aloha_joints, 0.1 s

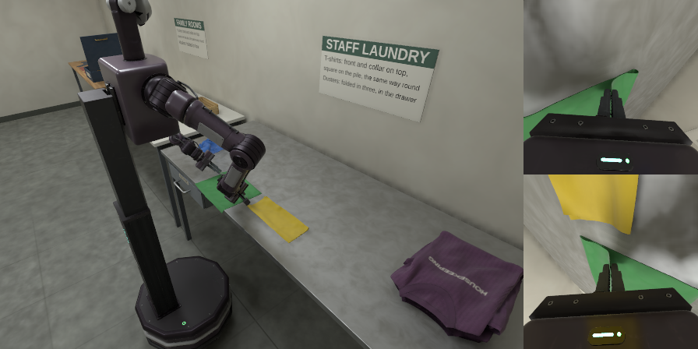R joints 46 50 -124 99 28 -22 1, 365 -125 832, 55 44 -71, -79 -1 -61, 3. L joints 47 51 -123 98 26 -19 2, 382 143 832, 55 -44 -71, 79 0 62, 2. Torso joints 901. Base. Camera -227 -1152 1693, 48 69 -54, 81 -59 -4
[0.827, 0.897, -2.152, 1.702, 0.447, -0.334, 0.041, 0.02, 0.804, 0.866, -2.170, 1.728, 0.489, -0.386, 0.012, 0.03, 0.901, 0.000, 0.000, 0.000]

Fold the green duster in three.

[0.827, 0.898, -2.153, 1.703, 0.448, -0.335, 0.040, 0.19, 0.804, 0.866, -2.170, 1.729, 0.489, -0.387, 0.012, 0.19, 0.901, 0.000, 0.000, 0.000]
